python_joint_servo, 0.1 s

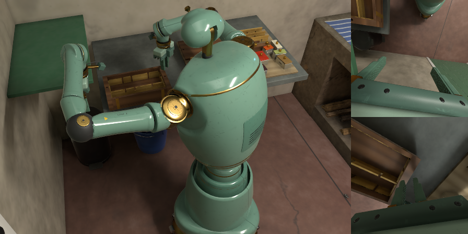R joints 103 35 -80 117 135 -122 -62, 450 -117 110, -1 0 -100, 12 -99 0, 19. L joints 138 68 -100 110 -120 132 -135, 455 348 228, 0 0 -100, -76 65 0, 110. Torso joints 202. Base. Camera -445 867 1124, 45 -53 -72, -77 -63 -2
right.servo_j([1.792, 0.602, -1.399, 2.037, 2.359, -2.132, -1.085])
right.gripper.move(0.019)
left.servo_j([2.406, 1.179, -1.752, 1.920, -2.088, 2.312, -2.357])
left.gripper.move(0.110)
torso.move(0.202)
base.move(0.000, 0.000, 0.000)

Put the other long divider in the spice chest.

right.servo_j([1.841, 0.767, -1.452, 2.143, 2.350, -2.054, -0.829])
left.servo_j([2.407, 1.178, -1.752, 1.920, -2.089, 2.312, -2.357])
